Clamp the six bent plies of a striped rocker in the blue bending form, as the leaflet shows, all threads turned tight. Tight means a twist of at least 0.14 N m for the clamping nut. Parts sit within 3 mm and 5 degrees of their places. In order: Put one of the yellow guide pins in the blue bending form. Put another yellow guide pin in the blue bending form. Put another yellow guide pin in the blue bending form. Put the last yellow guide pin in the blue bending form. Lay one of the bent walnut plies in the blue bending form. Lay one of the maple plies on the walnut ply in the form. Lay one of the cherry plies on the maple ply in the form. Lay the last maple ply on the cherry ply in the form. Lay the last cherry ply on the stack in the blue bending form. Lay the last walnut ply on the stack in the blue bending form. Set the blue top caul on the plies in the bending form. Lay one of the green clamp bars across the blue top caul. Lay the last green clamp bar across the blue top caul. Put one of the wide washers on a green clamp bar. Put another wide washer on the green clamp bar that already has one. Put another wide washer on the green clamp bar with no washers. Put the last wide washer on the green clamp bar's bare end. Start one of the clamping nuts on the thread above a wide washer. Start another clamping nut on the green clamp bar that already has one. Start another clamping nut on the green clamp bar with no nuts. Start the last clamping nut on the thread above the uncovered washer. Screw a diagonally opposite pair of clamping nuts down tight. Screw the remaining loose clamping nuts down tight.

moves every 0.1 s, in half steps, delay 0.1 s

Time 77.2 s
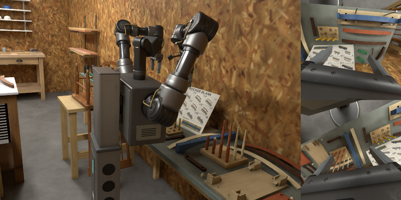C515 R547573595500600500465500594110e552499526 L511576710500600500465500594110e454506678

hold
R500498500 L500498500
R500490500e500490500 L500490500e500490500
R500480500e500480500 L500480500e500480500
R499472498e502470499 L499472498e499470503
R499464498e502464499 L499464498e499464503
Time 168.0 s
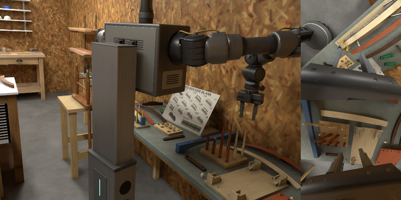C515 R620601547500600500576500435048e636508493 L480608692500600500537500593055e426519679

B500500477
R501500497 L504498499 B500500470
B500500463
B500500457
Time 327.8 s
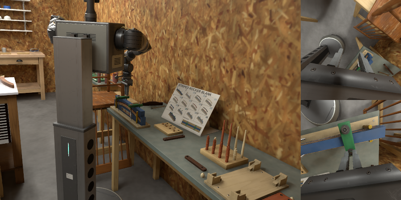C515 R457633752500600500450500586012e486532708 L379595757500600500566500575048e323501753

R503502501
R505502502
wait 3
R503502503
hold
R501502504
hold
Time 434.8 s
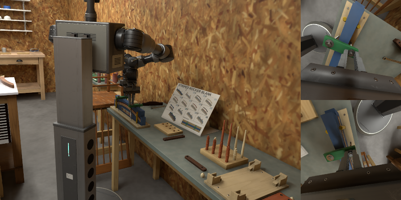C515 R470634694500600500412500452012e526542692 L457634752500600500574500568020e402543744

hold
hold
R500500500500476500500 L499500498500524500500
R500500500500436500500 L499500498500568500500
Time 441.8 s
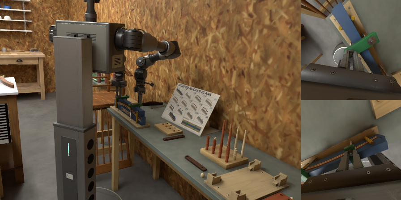C515 R485635702500600500528500404013e536535687 L442634744499600500595501469014e391534752

R500500500500502500531 L500500500500502500531
hold
hold
hold
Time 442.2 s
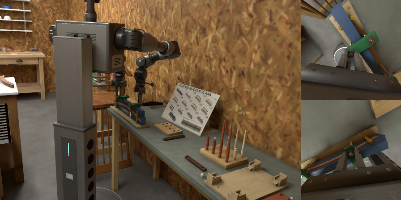C515 R485635702500600500527500404038e536535687 L442634744499600500595501468035e391534752

hold
L500500500
R500496500 L500496500
R500472500e500474504 L499472498
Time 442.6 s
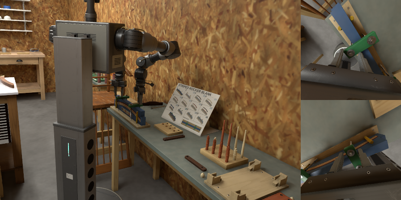C515 R485634702500600500527500404044e536535687 L442634744499600500595501468045e391534752

R500442500e506450504 L500442500
R499416498e504430505 L502416499
R499406496e505424502 L499406498
R499414498e507432497 L499414498e491436506
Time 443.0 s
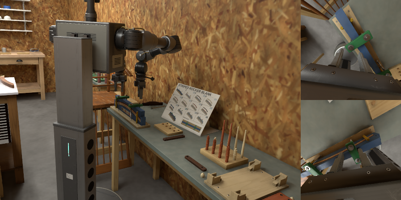C515 R485619702500600500527500404044e537521688 L442619744500600500595500468045e389523754

R502432499 L499432498
R501462502 L502462499e502456499
Le504480499
hold
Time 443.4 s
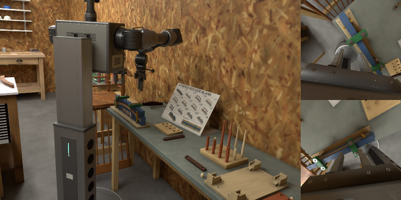C515 R485610702500600500527500404044e538514687 L442610743500600500595500468045e389514754

R500500500
L498500501
hold
R500500500500502500500
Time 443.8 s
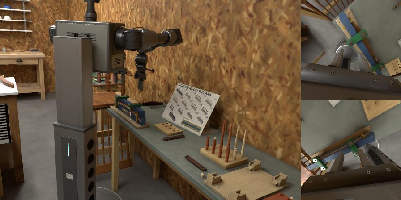C515 R485610702500600500527500404044e538514687 L442610743499600500595501468045e389515754

hold
L498500501
hold
hold
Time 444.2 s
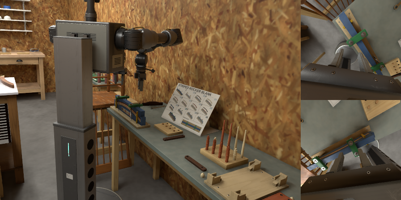C515 R485610702500600500526500404044e538514687 L442610744499600500595501468045e388515754

hold
hold
hold
hold
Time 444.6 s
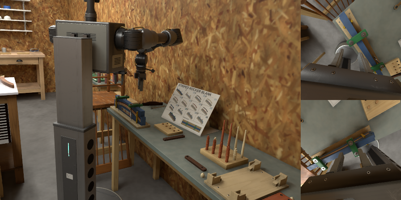C515 R485610702500600500526500404044e538514687 L442610743499600500595501468045e388515754

hold
hold
hold
hold
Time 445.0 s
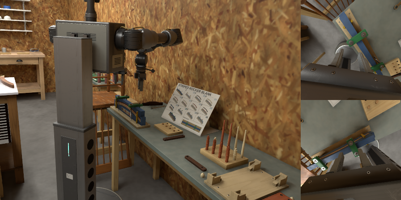C515 R485610702500600500526500404044e538514687 L442610744499600500595501468045e388515754

done
